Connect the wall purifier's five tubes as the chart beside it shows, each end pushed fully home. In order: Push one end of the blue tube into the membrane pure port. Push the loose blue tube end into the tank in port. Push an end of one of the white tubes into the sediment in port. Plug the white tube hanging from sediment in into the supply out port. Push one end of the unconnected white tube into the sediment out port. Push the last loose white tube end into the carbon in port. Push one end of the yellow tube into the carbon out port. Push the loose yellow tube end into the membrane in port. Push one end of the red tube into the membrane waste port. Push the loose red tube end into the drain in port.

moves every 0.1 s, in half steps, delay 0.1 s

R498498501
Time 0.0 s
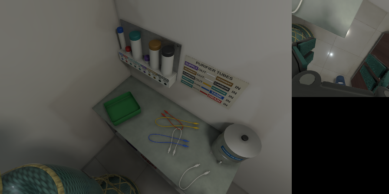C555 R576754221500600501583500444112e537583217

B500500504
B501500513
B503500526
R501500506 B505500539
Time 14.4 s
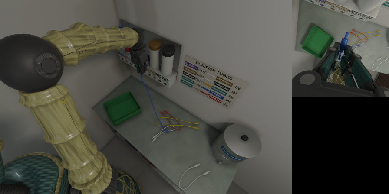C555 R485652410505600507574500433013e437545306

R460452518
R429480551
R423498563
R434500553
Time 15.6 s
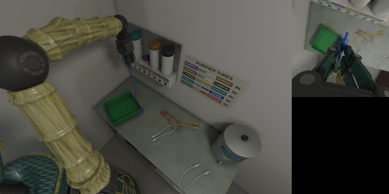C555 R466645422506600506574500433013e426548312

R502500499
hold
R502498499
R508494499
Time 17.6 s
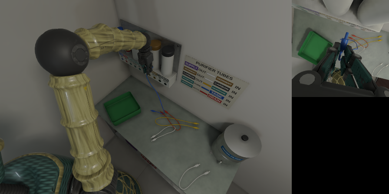C555 R489674426506600505574499433013e443555329

R433570551
R430564555
R429558557
R427556558
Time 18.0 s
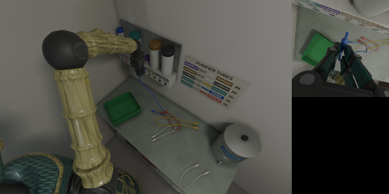C555 R474688438506600505574499433013e436564342

R427554558
R426556559
R427554558
R433550551
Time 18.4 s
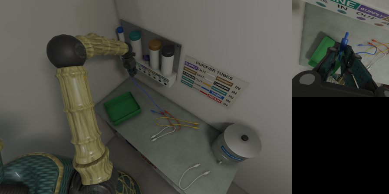C555 R458701451506600505574499433013e428574353

R445542544
R461528530
R476516519
R490506507
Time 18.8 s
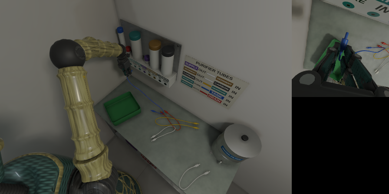C555 R449708458506600505574499433013e423581359

hold
hold
hold
hold
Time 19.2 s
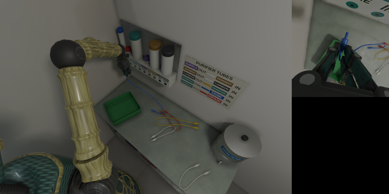C555 R449708458505600506574500433013e423581359

hold
hold
hold
hold
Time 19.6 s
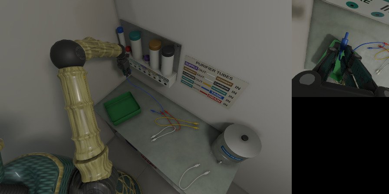C555 R449708458505600506574500433013e423581359

hold
hold
hold
hold
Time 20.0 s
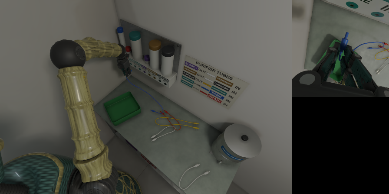C555 R449708458505600506574500433013e423581359

R503498507
R509498516
R517498528
R522498534
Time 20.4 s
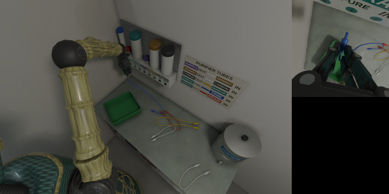C555 R451707462505600505574500433013e425583361

R522498536502500499500
R520498531
R519498522
R516498517
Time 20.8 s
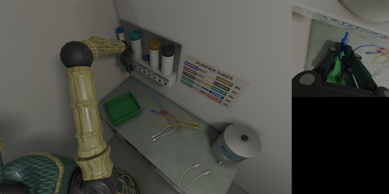C555 R455707468506600506574500433013e428587365

R516500517
R517498519
R517498519
R517498519
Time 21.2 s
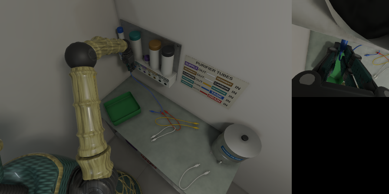C555 R457707470505600505574500433013e431590367

R517498519
hold
hold
hold
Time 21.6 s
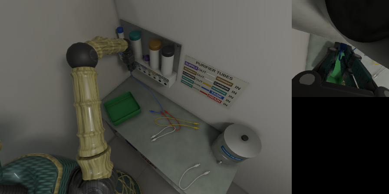C555 R457707471504600504574500433013e431590368

R516500517
R517500519
R517500519
hold
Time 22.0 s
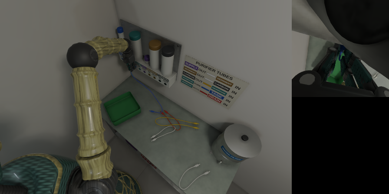C555 R458707471504600504574499433013e432591368

R516500517
hold
R515500515
R508500508
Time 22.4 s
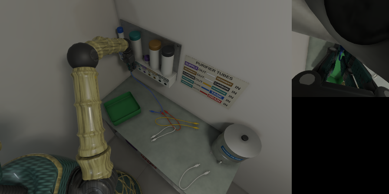C555 R458707471504600504574500433013e432591368

R500500500
R499500498
hold
R497498499
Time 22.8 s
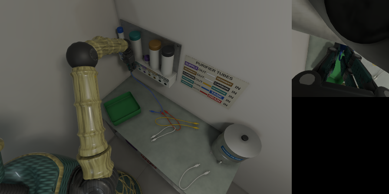C555 R458707471505600506574500433013e431589367

hold
hold
hold
R498498501502500499517
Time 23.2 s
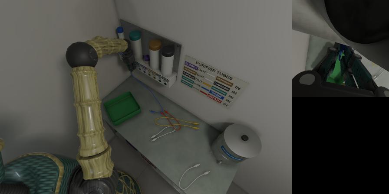C555 R458707471505600506574500433013e431589367

R498496501
R496488495
R493480488
R489466470500494500500
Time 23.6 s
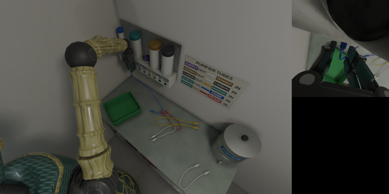C555 R457705470505600506574500433030e430587365

R490460452500486500500
R500476435500476500500
R508500424501468502500
R514516424499462503500
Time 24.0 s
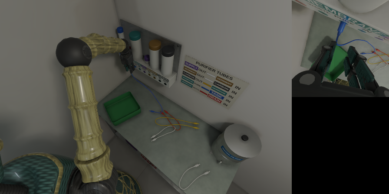C555 R457701457504600508584501446030e433576356

R518520427499462503500
R518520427499462503500
R518522427498462501500
R518524427498462501500
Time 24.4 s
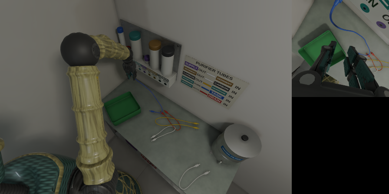C555 R461705442500600508596502473030e445569348

R519528430498464501500
R521532434499464503500
R521534434497462503500
R524538435496462502500
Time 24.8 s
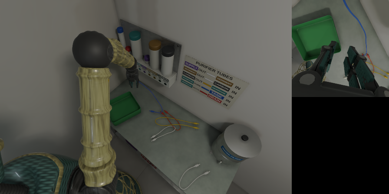C555 R465712427497600507600503501030e459566342

R525542437498462501500
R526544440498462501500
R529548441498464501500
R530554443498464501500
